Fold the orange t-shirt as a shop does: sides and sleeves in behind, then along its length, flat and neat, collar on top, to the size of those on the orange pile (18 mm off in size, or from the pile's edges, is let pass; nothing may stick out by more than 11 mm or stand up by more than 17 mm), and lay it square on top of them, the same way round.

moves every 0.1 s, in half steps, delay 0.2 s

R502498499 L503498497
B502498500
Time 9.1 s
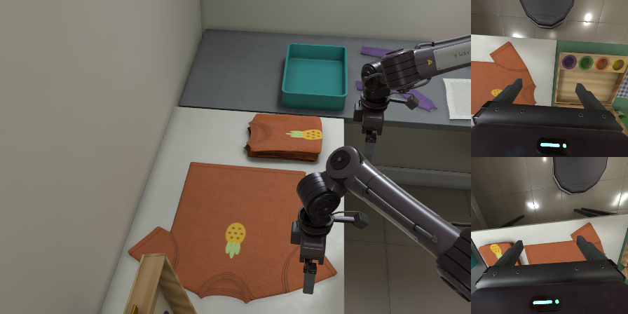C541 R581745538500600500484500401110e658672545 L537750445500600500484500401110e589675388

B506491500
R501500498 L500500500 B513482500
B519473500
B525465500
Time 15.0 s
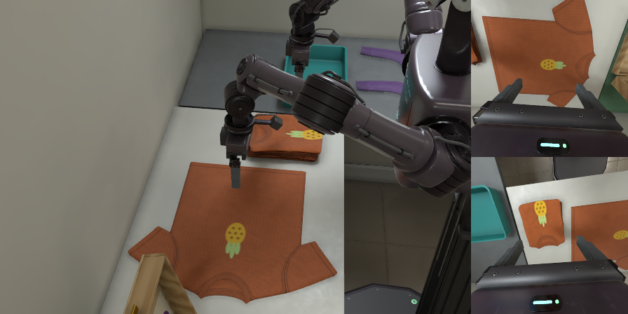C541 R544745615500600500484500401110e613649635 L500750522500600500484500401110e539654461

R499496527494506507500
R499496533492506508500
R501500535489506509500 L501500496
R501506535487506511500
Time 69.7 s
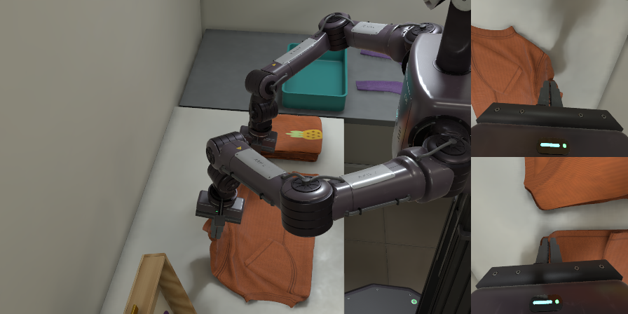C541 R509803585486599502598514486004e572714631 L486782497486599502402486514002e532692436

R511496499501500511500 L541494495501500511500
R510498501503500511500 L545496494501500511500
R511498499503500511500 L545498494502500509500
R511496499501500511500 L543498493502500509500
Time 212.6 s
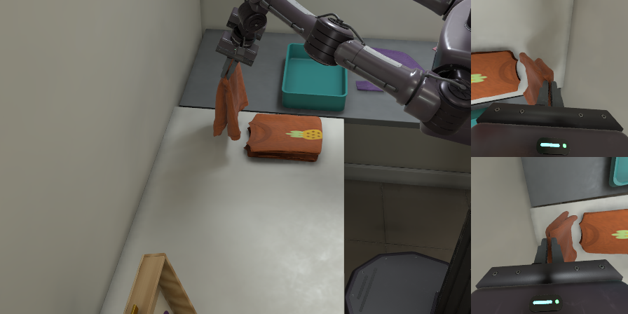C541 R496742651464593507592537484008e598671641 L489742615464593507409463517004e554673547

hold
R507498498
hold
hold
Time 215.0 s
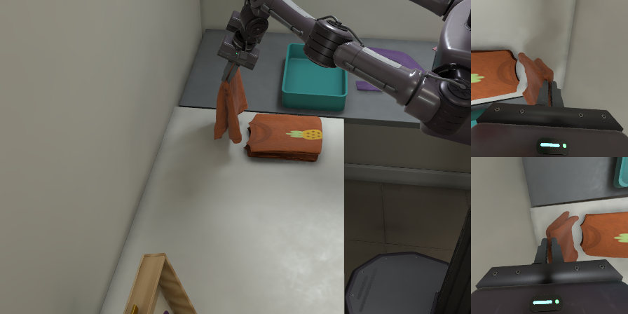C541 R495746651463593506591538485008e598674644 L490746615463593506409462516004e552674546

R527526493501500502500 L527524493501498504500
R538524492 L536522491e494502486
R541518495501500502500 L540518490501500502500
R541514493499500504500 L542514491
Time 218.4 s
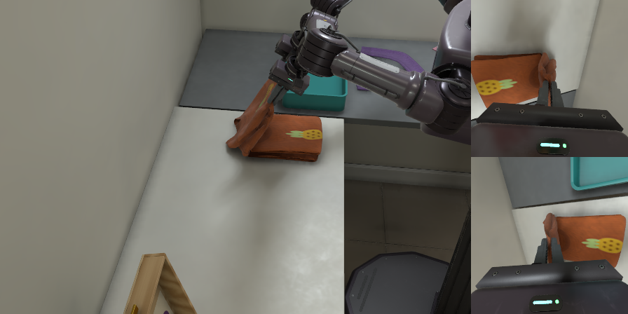C541 R530762645453588508587548485008e623672673 L524762610453588508413452515004e548674536

R533530492499500502500 L534530491501498502500
R535536493501500504500 L536536491501498504500
R538540492501500504500 L538540492
R539542492501500504500e509518511 L539542492501500504500
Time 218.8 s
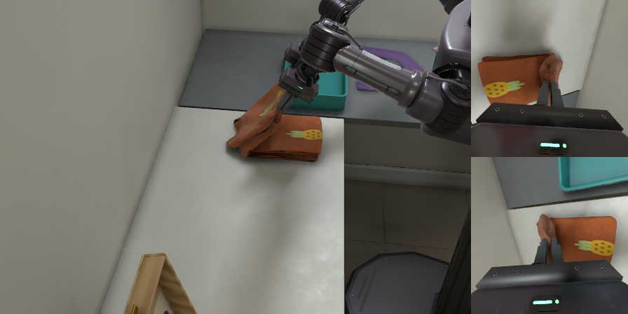C541 R537768644451587508586549485008e626675676 L531768608451587508414450514004e550672539

R539542492501500504500e515524514 L540544490501500504500
R540542490501498504500e521544520 L538544490501500504500
R538542492501500504500 L538542492501500504500
R538540492501500504500 L538540492500500506500
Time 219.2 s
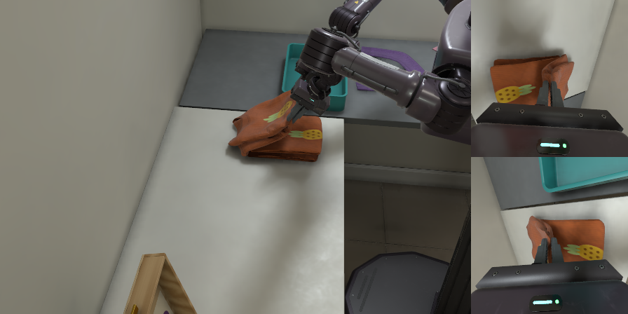C541 R545778643448585509584552486008e630679679 L539778607448585509416448514004e550678544

R534538491500500506500e519538513 L534538491502500507500
R531536492502500507500e524542513 L531536492503500505500
R529532493e520538510 L529532493501500504500
R524528494501500504500e520534510 L527528493501500504500
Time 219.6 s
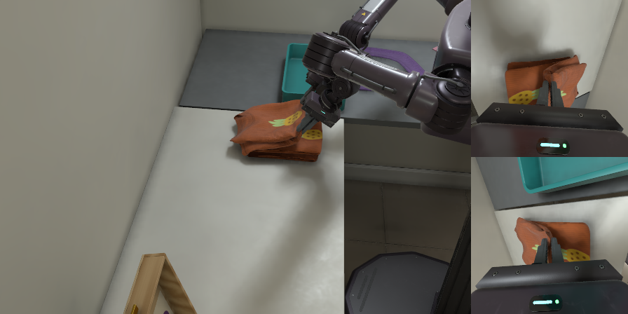C541 R553787641445583509582556486008e635688683 L547787606445583510418444514004e552684550

R522526494501500504500e523536508 L522526494501500504500
R522524494501500504500 L521524493501500504500
R518518495501500504500 L516518494501500504500
R514516495e511518505 L514516494
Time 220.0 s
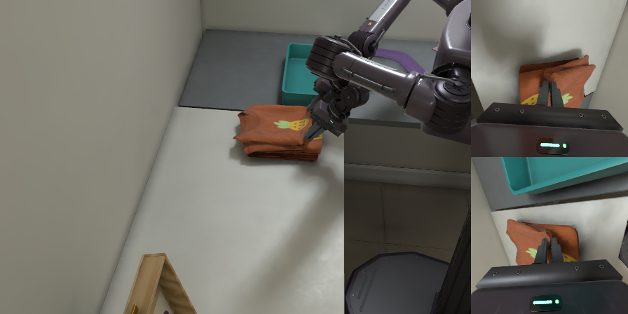C541 R558793640442581510580558486008e640696685 L552793605442581510420441514004e555689555

R507508496 L509508496501498502500
L505502497
R501498498499500502500 L501500496500500500500
hold
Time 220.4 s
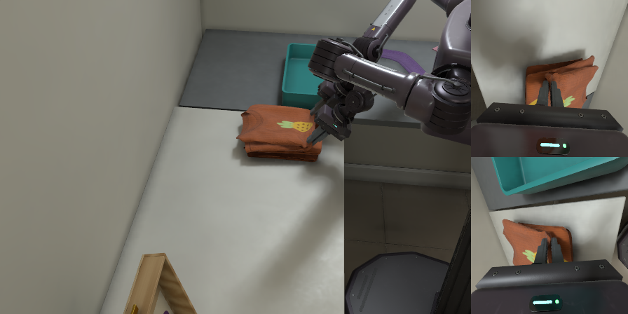C541 R560796640441580510579560486008e643700686 L554796604440580510421440513004e557693558

L501498498
hold
hold
R501498498
R499498498 L499498498
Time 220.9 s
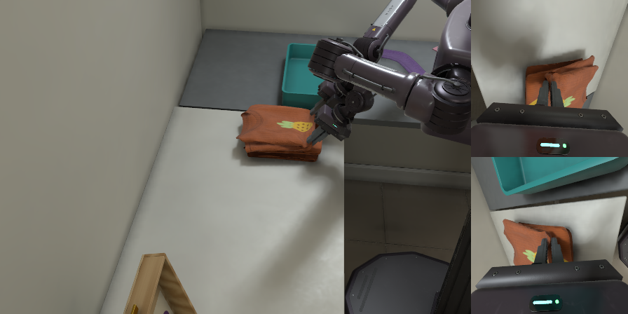C541 R560797640441580510579560486008e643700686 L554796604441580510421440513004e557693558

hold
hold
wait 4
R505502497 L505502497
R509504496 L509504496
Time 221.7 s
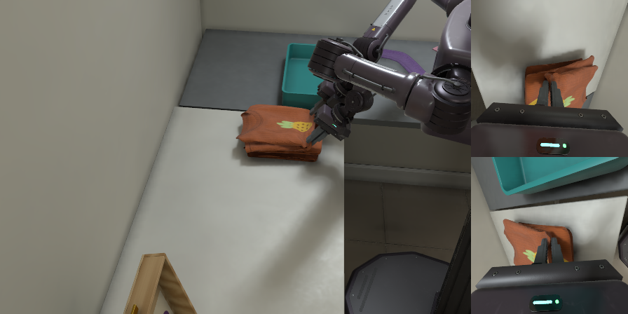C541 R560796640441580510579560486008e643700686 L554796604441580510421440513004e557693558

R514504495502500501500 L514506495
R516504496501500502500e514512502 L516506496501500502500
R516506496e520518503 L516506496
R516506496e517514505 L516506496
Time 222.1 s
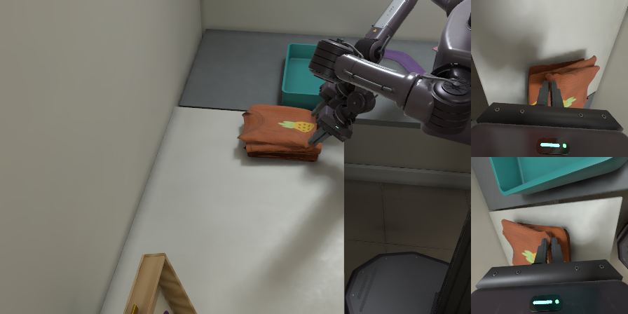C541 R562797640440580510578561487008e643700686 L556797604440580510421439513005e557694559

R513506497e510510501 L514506495
R511504497 L511506497500500500500
R507504498 L507506496
hold
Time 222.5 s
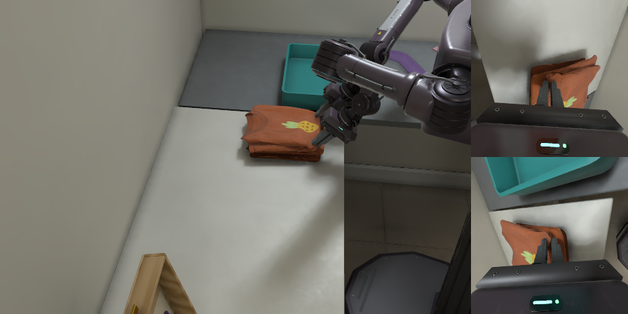C541 R564799640440579510578561486008e647703687 L558798604439579511422438513005e559695561

hold
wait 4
R499498498500500500509 L501500498499500498512
R494494498500500500515 L496498499499500498518
R494494498 L494496498
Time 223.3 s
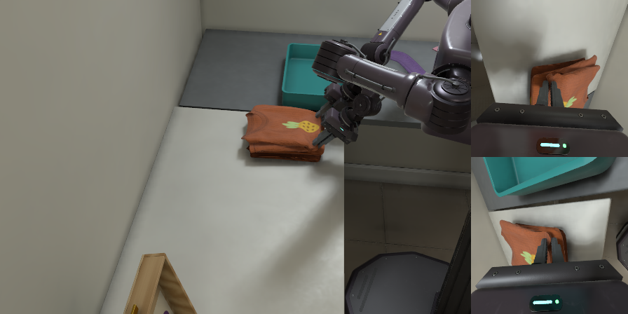C541 R565799639439579510578561486008e648703687 L559799604439578511423438513005e560696561

R494494498 L495496496
hold
L501500496
R507494498 L507494496
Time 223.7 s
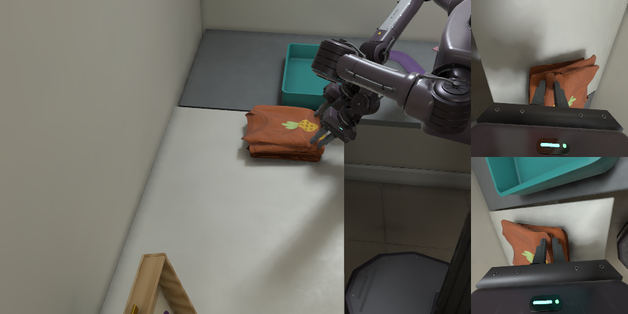C541 R564798640439579510578561486019e648703687 L558798604439579510423438513022e559695561

R516488496 L516490496
R520488495 L519488497
R520488495 L519488497500500500503e509490511
R518484496501500496500 L518484496501500496500e505478504
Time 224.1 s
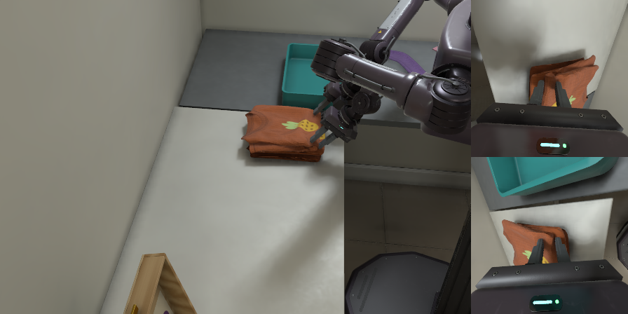C541 R565797639440579510578561486023e649703687 L559797604439579510422439513023e559695561

R518480496500500494503 L518480496500500494500e502474501
R518478495498500491500 L518478495498500491500e497476495
R516478496499498489505 L516476496499500489500e498466493
R497468497497496481500 L501468496497496481500e488446476
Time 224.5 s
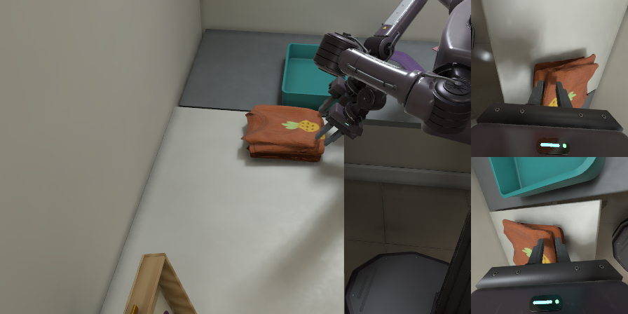C541 R569794639441580510579559486023e652701688 L563794604441580510421441514026e560691562

R479458501495496472503 L486460498495494474504e473442453
R470454502496496468500 L477454500496496468500e462454434
R468456502496496468500 L473456499496496468500
R465468501497498474500 L469468500497498474500
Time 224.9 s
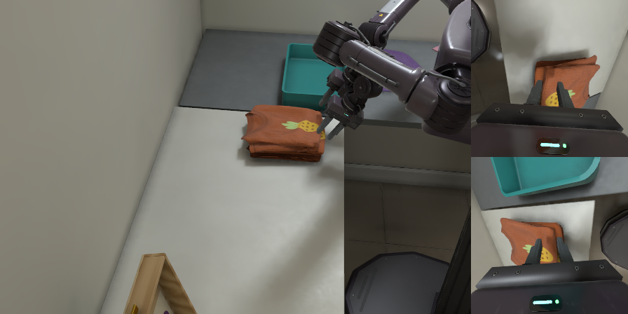C541 R569787639453588506587548487030e647696687 L564787604453588507413452513030e557680557

R458482503498498479503 L462484502498498479503
R447488504498498477500 L451490505498498479500
R436486505499498475500 L438488506497498474500
R431486504497498474500 L432486504497496472500
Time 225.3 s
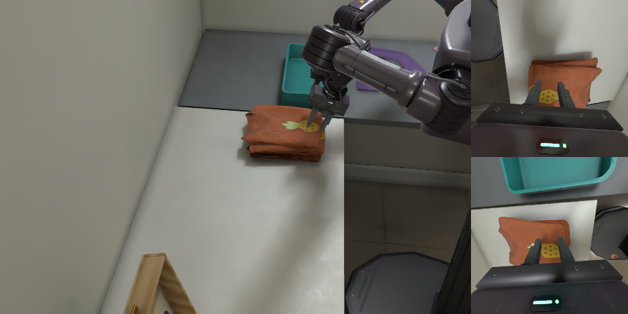C541 R562781640470595504595530488033e634690683 L557780604470595504405470512033e551676544

R433488502497496474503e413476433 L435486503497496474503
R443488503498498477500e419470426 L448488502498498479500
R455486504500498484500e432480430 L460490502498498483500
R477492502500498492500e459490454 L479494501501498490500
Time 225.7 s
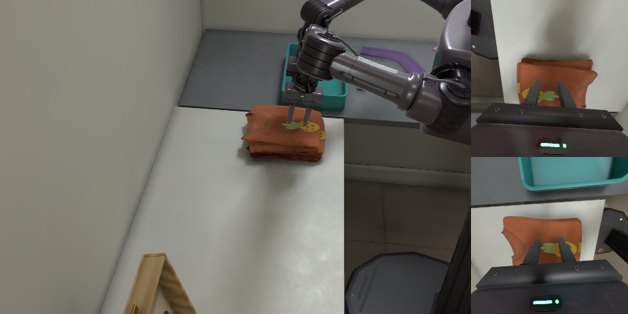C541 R548779641489599501599511489036e616687671 L544778606489599501401489510036e548677537

hold
L502498499
R504498499
hold
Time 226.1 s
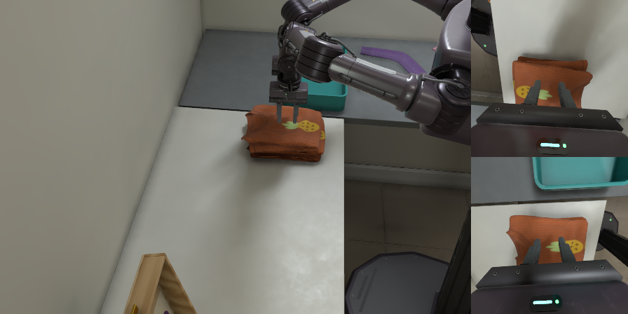C541 R539777642500600500600500491036e607683662 L536777606501600501400501509036e547678537

hold
R478516519501500504500 L516514494500500500494
R455530542502500509497 L533530492500500500487
R447536550501500511500 L538536492e500516508
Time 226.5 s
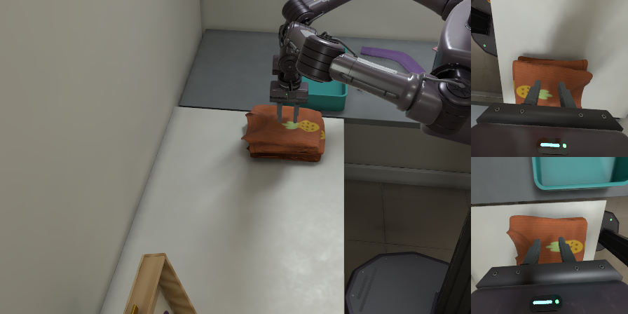C541 R539777642500600500600500491036e607683662 L536777606500600501400500509036e547678537

R445534549501500511500 L538536492500500500480
R448534548501500511500 L540534490
R451532545501500513500 L538534492500500500496
R469536529 L522534494
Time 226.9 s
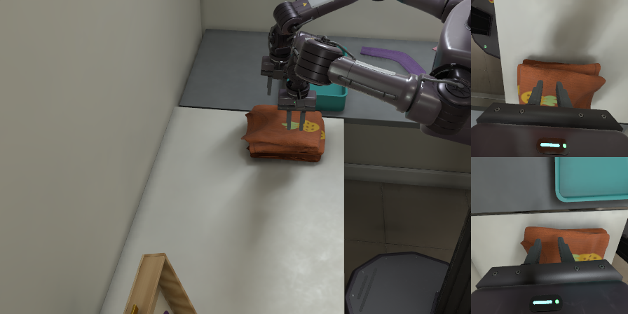C541 R528784652493600500599507491033e603689658 L543784605500600500400500509019e547681538

R489542511 L509534496
R496544501 L502534499
R498540499 L502534499
R500532500 L503526497500500500497
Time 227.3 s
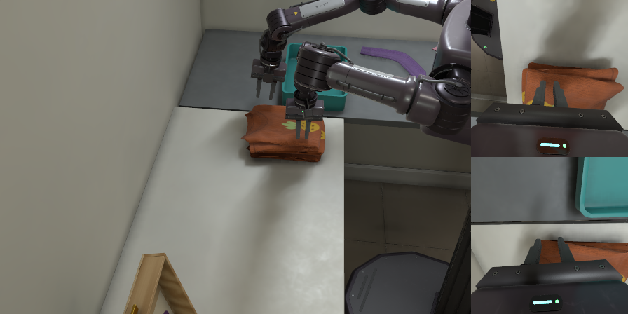C541 R520793659488599500599512491033e599697652 L548792604500600500400500509015e546686538

R504524499 L502518499
R507520498 L502514499
R505516497 L502514499
R505510497
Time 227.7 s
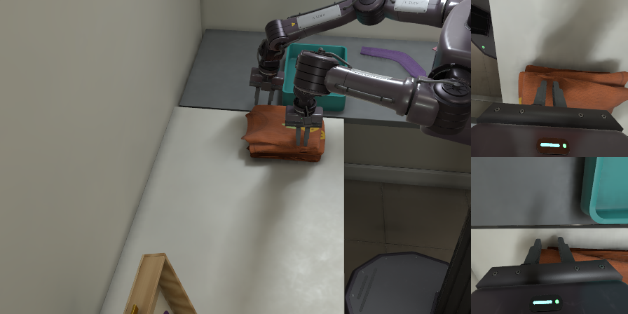C541 R519801660488599500599512491033e598703648 L548798604500600500400500509012e547690540

L501508496
L501508496500500500503
hold
hold
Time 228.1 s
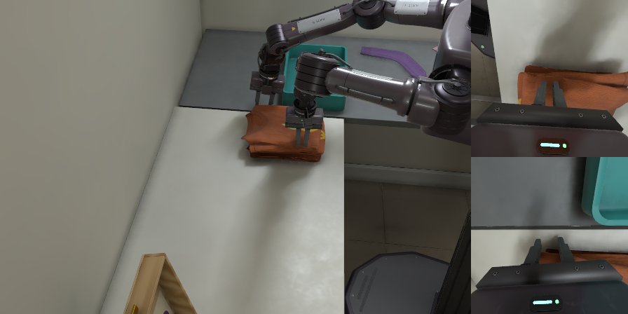C541 R520804659488599501599512491033e597705647 L548799604500600500400500509012e547691540

hold
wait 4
R506496500
hold
R506498500
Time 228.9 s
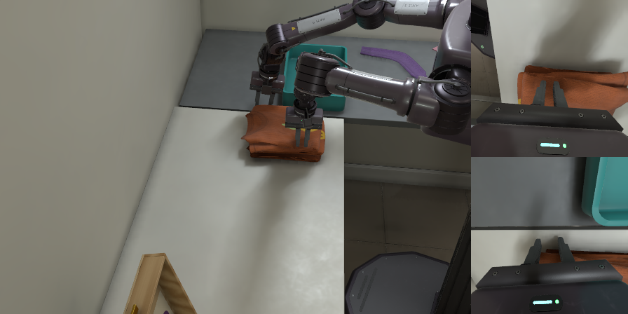C541 R520804659488599501599512491033e597705647 L548799604500600501400500509014e547691540

hold
hold
hold
R504494493 L503504497
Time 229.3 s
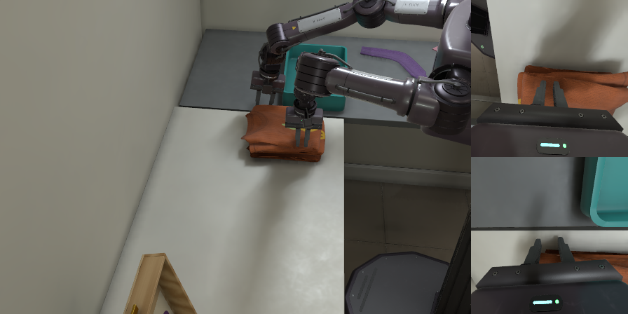C541 R520803660488599501599512491033e598705648 L548799604500600501400500509014e547691540

R503490488 L503500497
R503488490 L505500497
R505492491 L507502496
R505494491 L507502496500500500497
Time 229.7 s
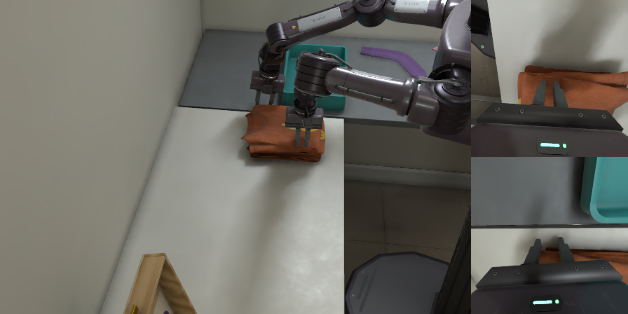C541 R520802658488599501599512491033e598704648 L548799604500600500400500509015e547691540

R505494491 L509502496
R505492491502502501497 L511502497
R505494491 L512502495498500499509
R504494493500500500500 L509502496
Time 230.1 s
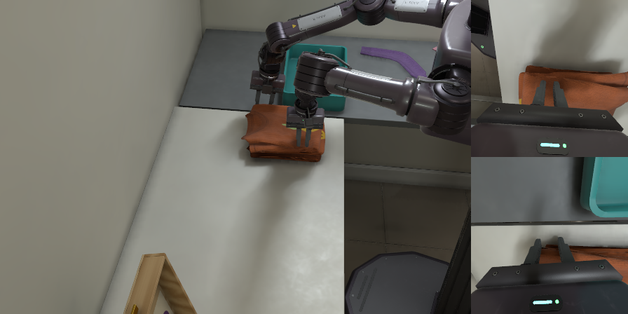C541 R520801657488599501599512491033e598703649 L549799604500600501400500509013e546691540

R504494493500498500509 L509502496
hold
R507498498500500500500
hold
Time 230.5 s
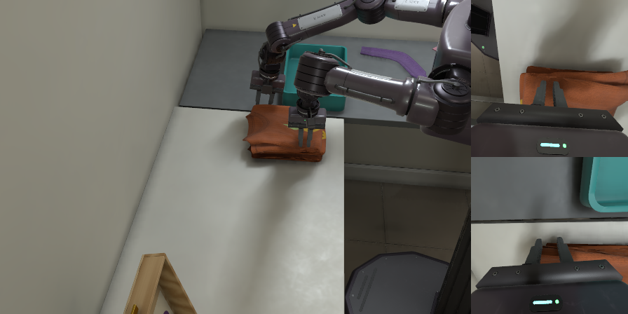C541 R520800656488599501599512491030e598702649 L550799604499600500400500509014e547691540

R505498497
hold
hold
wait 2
R507486506500500500496
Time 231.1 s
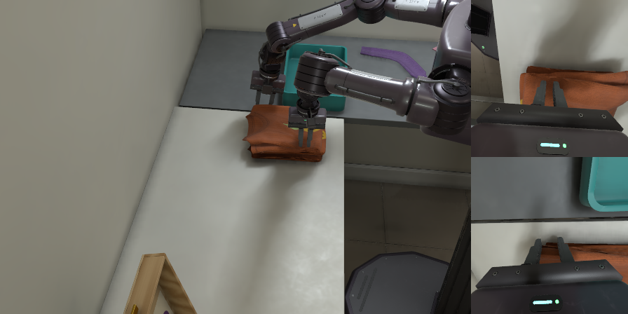C541 R520800655488599501599512491032e598702650 L550799604499600500400499509014e547691540

R509472511500500500492
R517464505
R525462492500500500490
R528460487e515468527
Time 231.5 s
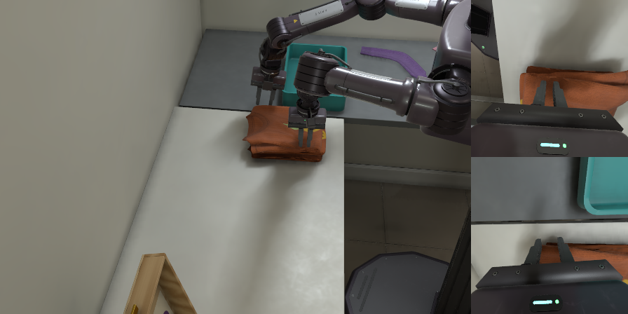C541 R521797657488599501599512491032e599700651 L550799604500600500400500509013e547691540

R531462486e518470526 Le502498507
R545478479499500496500e519478528
R562494471498500493496 L505502497
R569500467500500492500
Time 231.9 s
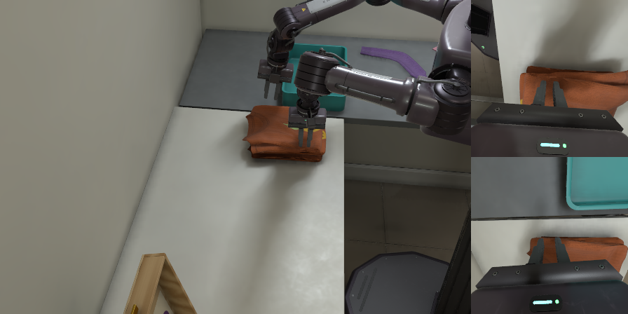C541 R527789654488599501599512491022e604692659 L550799604499600500400499509014e547690540

R569500467500500492500
R569502467498500491500
R569502469498500491496
R569502469498500491500
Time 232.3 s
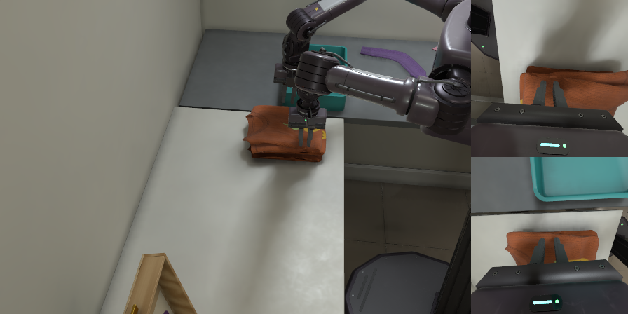C541 R542789648494600501599506491018e610690667 L551799604499600500400499509014e547690540

R564504470498500491500e513500512
R543514479e503502503
R519524491
R510530494
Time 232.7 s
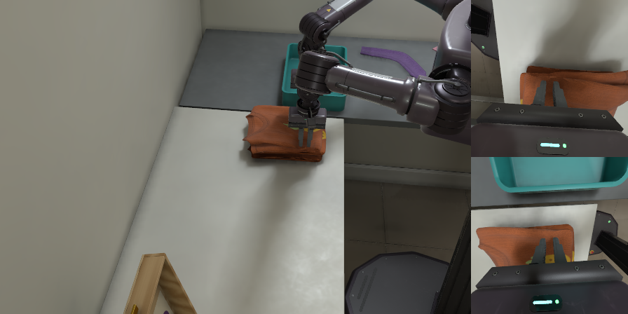C541 R555790642500600500600500491014e616689671 L551799604499600500400499509014e547690540

R505530495
R503522497
R503516497
R502514499
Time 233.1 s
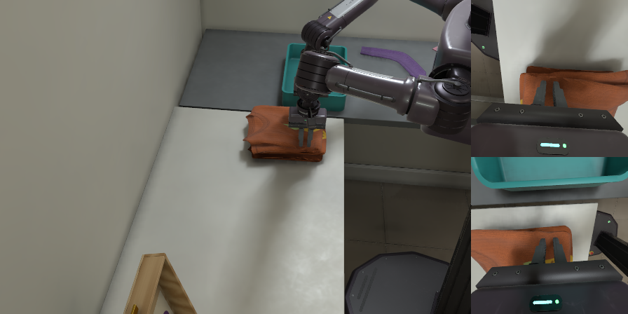C541 R557797641500600500600500491014e615692671 L551799604500600500400500509014e547690541

R502514499
hold
R502506499
hold
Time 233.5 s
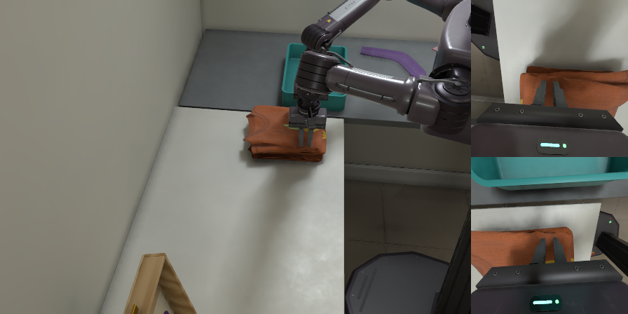C541 R557799641500600500600500491014e615694671 L551799604500600500400500509014e547690541

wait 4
L505502495
L509502496
L511502497
L512502495
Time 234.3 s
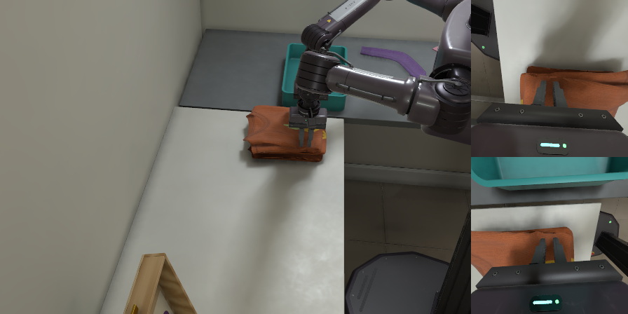C541 R557799641500600500600500491014e615694671 L551799604499600500400499509014e547690541

L512502495
L512502495
L512502495
L512502495
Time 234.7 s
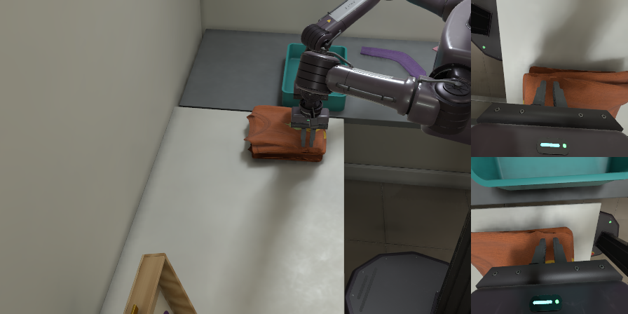C541 R557799641500600500600500491014e615694671 L552799604499600500400499509014e547690541

hold
hold
hold
hold
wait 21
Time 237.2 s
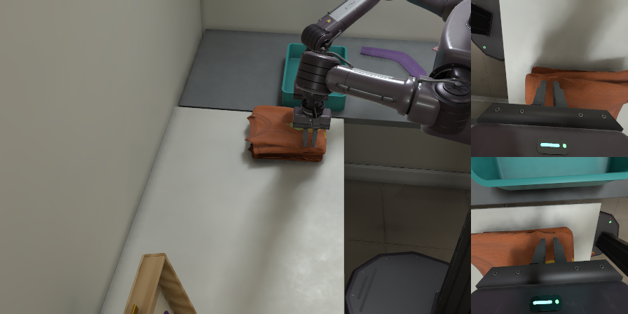C541 R557799641500600500600500491014e615694671 L554799603499600500400499509014e547690540

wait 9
R502492499 L503490497
R502480499 L501478496501502498503
R502472499 L501474496
R500466500500498500504 L499472496500502500504
R491462504500488500500 L487466494500512500500
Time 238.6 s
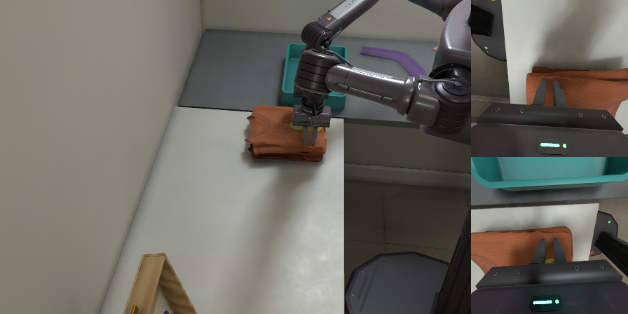C541 R557797641500600500600500491014e615693671 L554796603500600500400500510014e547689540

R481460507502474501506 L475462491500526500506
R475462510502468501500 L471462492500532500500
R475466510500468500508 L471466492500532500500
R473476507502468501500 L469478494499532502500
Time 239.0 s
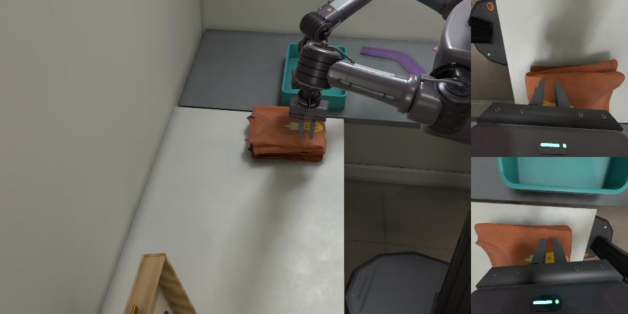C541 R554788642500600500600500504014e616689671 L550788602500600500403500523020e546684537

R471488507503466503510 L469490494499534504504e507480506
R471496507503466503500e479490478 L470496496498534501500
R471498507503466503500e479492478 L469496498498534501500
R469496506505466505500e479494478 L470498496499534504500
